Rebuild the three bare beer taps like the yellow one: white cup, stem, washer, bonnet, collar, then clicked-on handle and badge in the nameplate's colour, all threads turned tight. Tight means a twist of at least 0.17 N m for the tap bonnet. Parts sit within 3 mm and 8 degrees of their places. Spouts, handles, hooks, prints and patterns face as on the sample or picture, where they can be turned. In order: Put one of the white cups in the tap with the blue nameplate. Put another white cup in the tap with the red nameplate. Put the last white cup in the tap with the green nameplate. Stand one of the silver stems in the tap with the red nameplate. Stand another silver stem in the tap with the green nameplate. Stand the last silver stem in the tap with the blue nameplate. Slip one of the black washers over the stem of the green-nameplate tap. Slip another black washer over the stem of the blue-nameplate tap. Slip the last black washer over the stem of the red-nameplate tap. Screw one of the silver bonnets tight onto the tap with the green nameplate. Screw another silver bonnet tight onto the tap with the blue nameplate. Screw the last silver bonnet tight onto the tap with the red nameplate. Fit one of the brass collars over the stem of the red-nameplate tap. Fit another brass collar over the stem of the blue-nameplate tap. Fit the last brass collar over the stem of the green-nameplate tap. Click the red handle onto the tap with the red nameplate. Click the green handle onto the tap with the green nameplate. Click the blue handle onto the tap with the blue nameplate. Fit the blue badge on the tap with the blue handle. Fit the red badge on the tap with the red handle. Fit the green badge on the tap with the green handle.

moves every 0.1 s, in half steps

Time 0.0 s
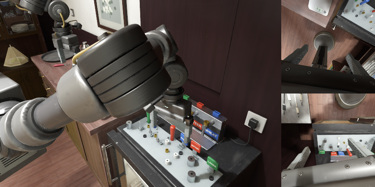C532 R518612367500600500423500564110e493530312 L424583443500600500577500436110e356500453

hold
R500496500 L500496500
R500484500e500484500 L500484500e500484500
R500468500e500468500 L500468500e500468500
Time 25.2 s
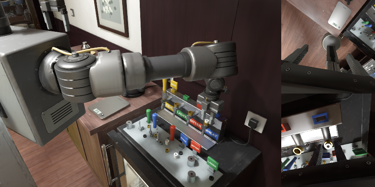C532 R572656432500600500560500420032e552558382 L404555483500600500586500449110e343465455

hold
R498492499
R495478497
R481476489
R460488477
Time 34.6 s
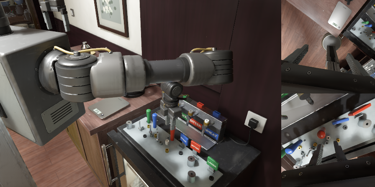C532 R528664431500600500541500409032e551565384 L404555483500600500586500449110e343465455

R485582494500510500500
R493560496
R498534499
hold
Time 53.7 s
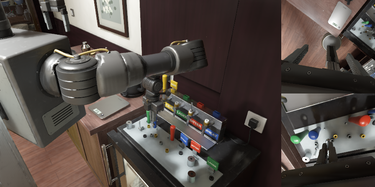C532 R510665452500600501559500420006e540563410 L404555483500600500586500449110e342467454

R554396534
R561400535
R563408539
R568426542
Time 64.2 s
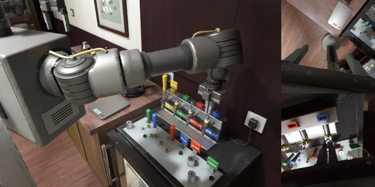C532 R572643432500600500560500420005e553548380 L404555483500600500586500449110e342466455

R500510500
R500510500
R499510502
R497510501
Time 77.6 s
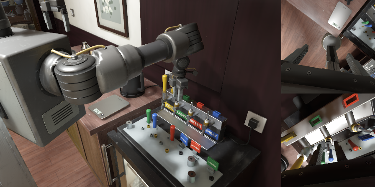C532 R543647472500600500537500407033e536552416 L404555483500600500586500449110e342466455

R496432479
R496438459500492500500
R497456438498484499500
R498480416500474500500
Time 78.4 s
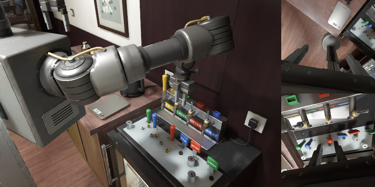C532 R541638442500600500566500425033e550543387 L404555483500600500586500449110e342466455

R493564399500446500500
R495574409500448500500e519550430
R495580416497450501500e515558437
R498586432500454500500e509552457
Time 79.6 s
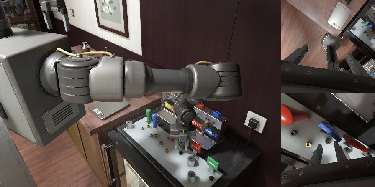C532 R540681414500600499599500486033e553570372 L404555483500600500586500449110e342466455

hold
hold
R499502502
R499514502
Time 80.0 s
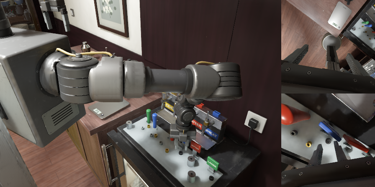C532 R540682414500600500599500485033e553570372 L404555483500600500586500449110e342466455

R500528500
R500532500
R500528500
R499520502
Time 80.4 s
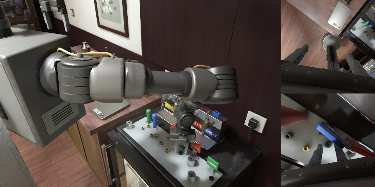C532 R540688414500600500599500485033e552573373 L404555483500600500586500449110e342466455

R500514500
hold
hold
hold
R500500500500500500482
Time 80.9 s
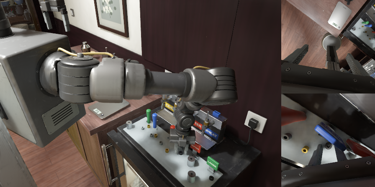C532 R540689414500600500599500485033e552575374 L404555483500600500586500449110e342466455

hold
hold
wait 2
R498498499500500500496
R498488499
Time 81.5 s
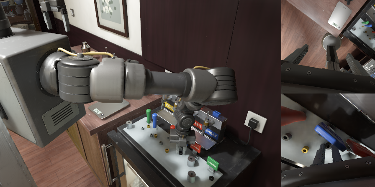C532 R540689414500600500599500485018e552575374 L404555483500600500586500449110e342466455

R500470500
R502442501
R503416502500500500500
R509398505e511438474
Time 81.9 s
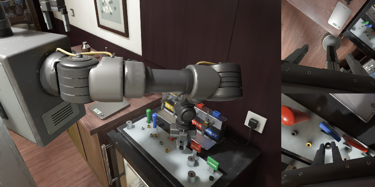C532 R540678415500600500599500485019e554568370 L404555483500600500586500449110e342466455

R516390509e508436479
R529390514e506436482
R538394522e501442491
R549398528e500448496
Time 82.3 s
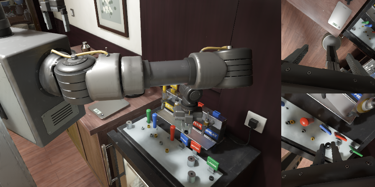C532 R546655418500600500599500485018e555555366 L404555483500600500586500449110e342466455

R557404533e498450508
R563416534
R566432538
R568458539
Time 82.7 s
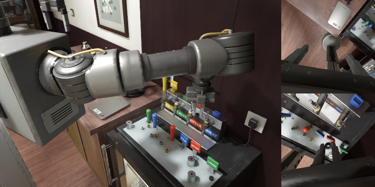C532 R558638424499600500599501485018e554546369 L404555483500600500586500449110e343465455

R573478542
R563500534
R543516525501500498500
R521520512
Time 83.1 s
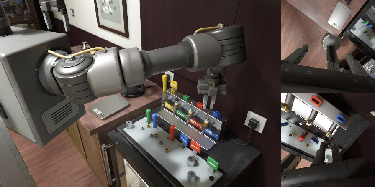C532 R571636432499600500599501485018e553546378 L404555483500600500586500449110e343465455

R507510504
hold
hold
hold
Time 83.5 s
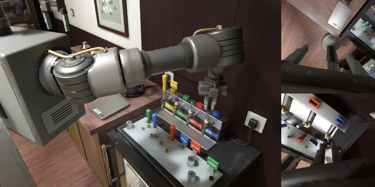C532 R572638432500600500599500485018e553547379 L404555483500600500586500449110e343465455

R500502500
R500506500
R500510500
R500512500
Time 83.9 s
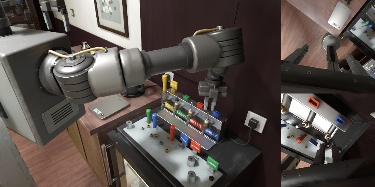C532 R572639432500600500599500485018e553547379 L404555483500600500586500449110e343465455

R500510500
R498510499
R498510499
R500512500
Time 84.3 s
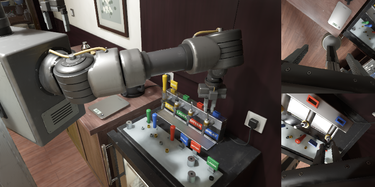C532 R572641432500600500599500485018e553549379 L404555483500600500586500449110e343465455

R500512500
R500512500
R500510500
R500510500
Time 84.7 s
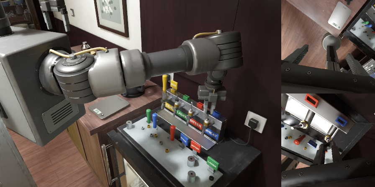C532 R572644432500600500599500485018e553550379 L404555483500600500586500449110e343465455

R500510500
R500510500
R498510499
R498512499
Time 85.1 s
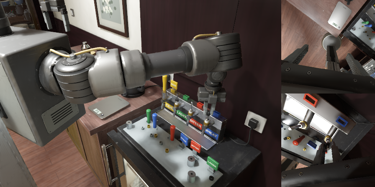C532 R572646432500600500599500485018e553551380 L404555483500600500586500449110e343465455

R500512500
R500510500
R499510502
R499510502
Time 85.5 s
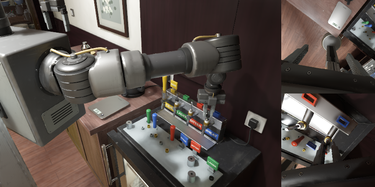C532 R572648432500600500599500485018e553553380 L404555483500600500586500449110e343465455

R500510500
R500510500
R500512500
R500510500
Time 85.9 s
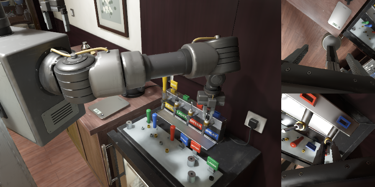C532 R572651432500600500599500485018e553554381 L404555483500600500586500449110e343465455

R500508500
hold
R498504499
hold
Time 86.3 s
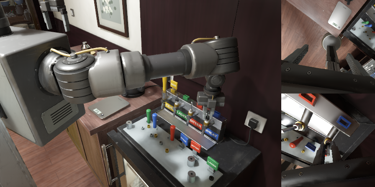C532 R572651432500600500599500485018e553554381 L404555483500600500586500449110e343465455

hold
hold
hold
R500500500
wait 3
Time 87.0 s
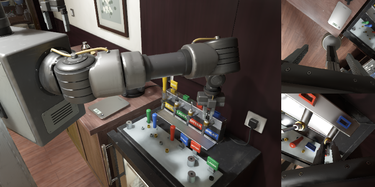C532 R572651432500600500599500485018e553554381 L404555483500600500586500449110e343465455

R500500500500500500515
hold
hold
hold
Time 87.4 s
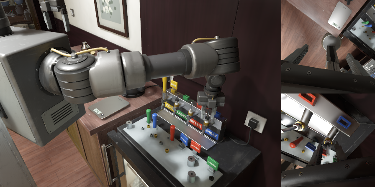C532 R572651432500600500599500485033e553554381 L404555483500600500586500449110e343465455

R500492500
R498474499
R498456492
R497446477
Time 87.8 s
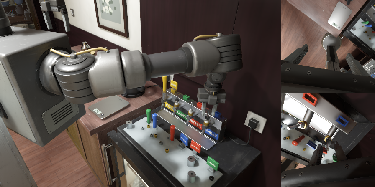C532 R572645431500600500599500485033e553552379 L404555483500600500586500449110e343465455

R494448458500502500500
R490464437504508500500
R489486420508514498500
R489508406513522498500
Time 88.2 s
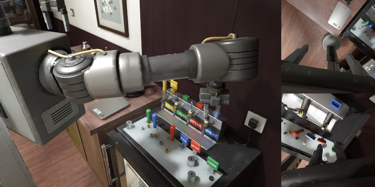C532 R570639418502600504598499478033e555549363 L404555483500600500586500449110e343465455

R488526401515528497500
R488546401519534495500
R488562405520536493500
R491572412519538490500
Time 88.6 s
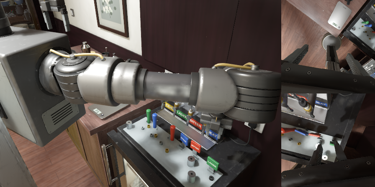C532 R567650397508598517589500455033e552555334 L404555483500600500586500449110e343465455

R492578417520540489500
R495584425519538488500
R495586437516532488500
R499588453513526489500
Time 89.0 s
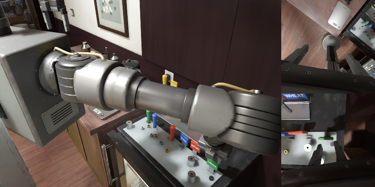C532 R566667383522594525575500434033e546560319 L404555483500600500586500449110e343465455

R500582472509520492500
R500570488506512494500
R501550498
R499526502
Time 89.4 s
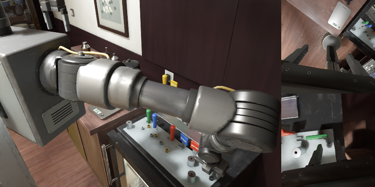C532 R567680380527593526570500428033e548564323 L404555483500600500586500449110e343465455

R499506502500500500500
hold
hold
R500514500
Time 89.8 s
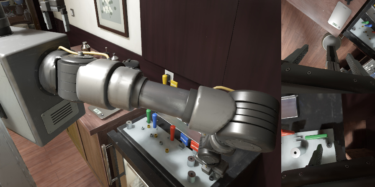C532 R566680380527593526570500428033e548564324 L404555483500600500586500449110e343465455

R500530500
R500534500e503522515
R500528500
R501520498
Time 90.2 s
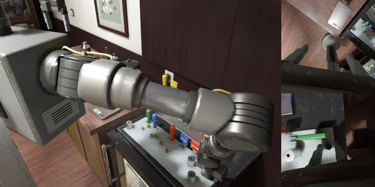C532 R567687380527593526570500428033e549568327 L404555483500600500586500449110e343465455

R499512502
R498506499
hold
hold
hold
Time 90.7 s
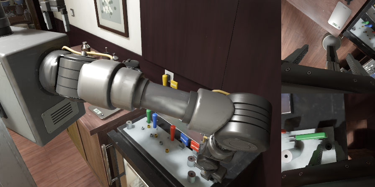C532 R566688380527593526570500428033e549569328 L404555483500600500586500449110e343465455

R500500500500500500481
hold
hold
hold
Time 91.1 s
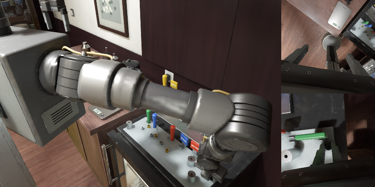C532 R566688380527593526570500428018e549569328 L404555483500600500586500449110e343465455

hold
hold
R500486500
R500466500
R500436500
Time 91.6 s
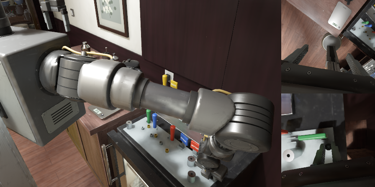C532 R567685380527593526570500428018e548568326 L404555483500600500586500449110e343465455

R499408502
R499394506
R495398516
R494414531
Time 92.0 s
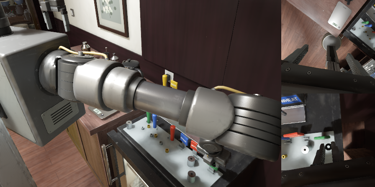C532 R566665381527593526570500428018e544560315 L404555483500600500586500449110e343465455

R494426547
R492438569
R487448590
R486454605
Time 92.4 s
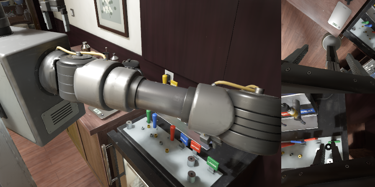C532 R564651394527593526570500428018e547559321 L404555483500600500586500449110e343465455

R482458615
R480460618
R479460620
R482460619e518488626
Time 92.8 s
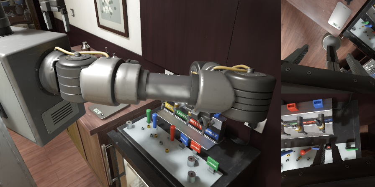C532 R561643419527593526570500428018e554560343 L404555483500600500586500449110e343465455

R482460619e511482624
R482464615e504482618
R481470605e495484608
R486480584
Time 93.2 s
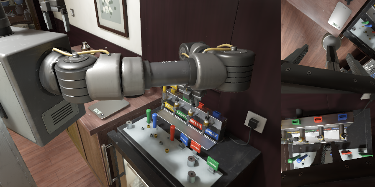C532 R557635443527593526570500428018e555556368 L404555483500600500586500449110e343465455

R490496554
R496504528
R499506509
hold
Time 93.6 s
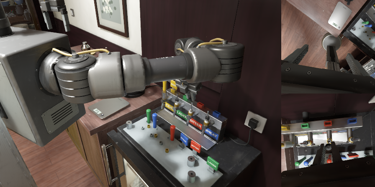C532 R556635450527593526570500428018e554556376 L404555483500600500586500449110e342466455

hold
hold
R502500501
R504502505
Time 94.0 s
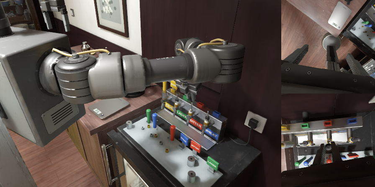C532 R556635450527593526570500428018e554556376 L404555483500600500586500449110e343466455

R506506506
R508506507
R509508505
R506508506
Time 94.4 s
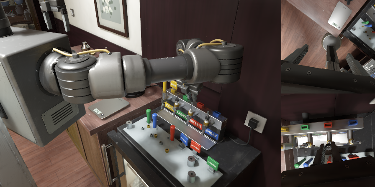C532 R557637452527593526570500428018e553557377 L404555483500600500586500449110e343466455

R504508505
R502508504
R500510500
R500512500
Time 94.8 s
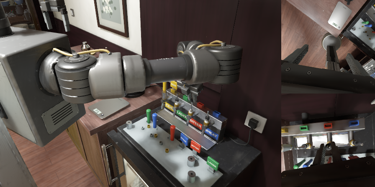C532 R558639452527593526570500428018e553558378 L404555483500600500586500449110e343466455

R500512500
R500510500
R498510499
R498510499
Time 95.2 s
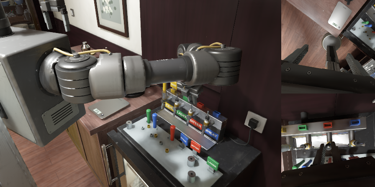C532 R558641452527593526570500428018e553559378 L404555483500600500586500449110e343466455

R500510500
R500510500
R500512500
R500512500
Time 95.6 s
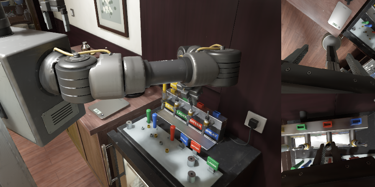C532 R558643452527593526570500428018e553561378 L404555483500600500586500449110e343466455

R500512500
R500510500
R500510500
R498510499
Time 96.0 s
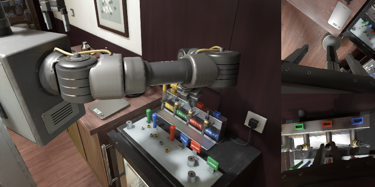C532 R558646452527593526570500428018e553562378 L404555483500600500586500449110e343466455

R498510499
R500510500
R500512500
R500512500
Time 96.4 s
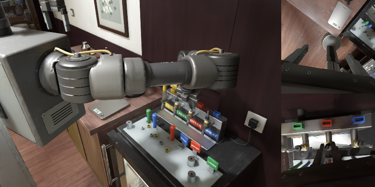C532 R558648452527593526570500428018e553563378 L404555483500600500586500449110e343466455

R500510500
R500510500
R498510499
hold
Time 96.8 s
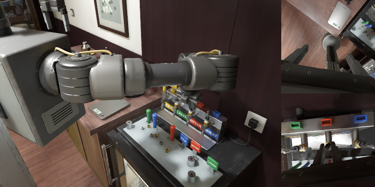C532 R558650452527593526570500428018e553564378 L404555483500600500586500449110e343466455

hold
R500504500
hold
R500500500500500500500
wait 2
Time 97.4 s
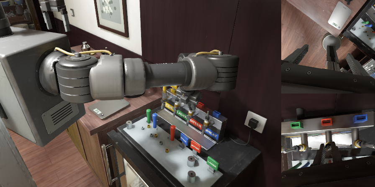C532 R558650452527593526570500428018e553564378 L404555483500600500586500449110e343466455

hold
R500500500500500500528
hold
hold
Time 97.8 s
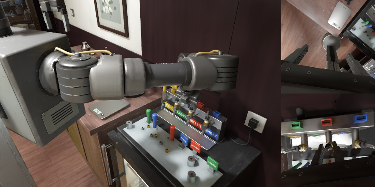C532 R558650452527593526570500428032e553564378 L404555483500600500586500449110e343466455

hold
hold
hold
R500496500
R500478500
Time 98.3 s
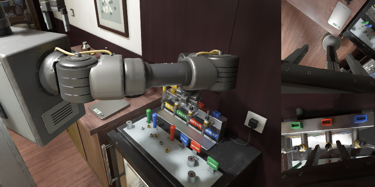C532 R558650452527593526570500428046e553564378 L404555483500600500586500449110e343466455

R497456501
R487440502
R473434503
R452442507498492503500
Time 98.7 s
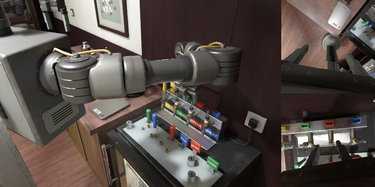C532 R554637453527593527570500429046e553559378 L404555483500600500586500449110e343466455

R432458514495484504500e495464529
R408478516493472505500e490464545
R390492519490464506500e483460557
R376512519486456508500e479474564
